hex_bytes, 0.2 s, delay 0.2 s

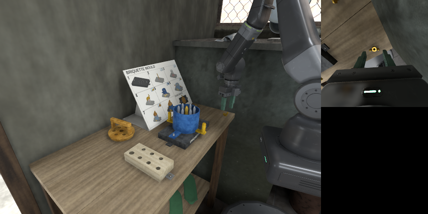R 359 366 822, 0 100 0, 89 0 45, 49. Camera 418, 0 41 91, 100 0 0

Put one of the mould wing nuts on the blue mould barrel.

8027F88398008008008EA
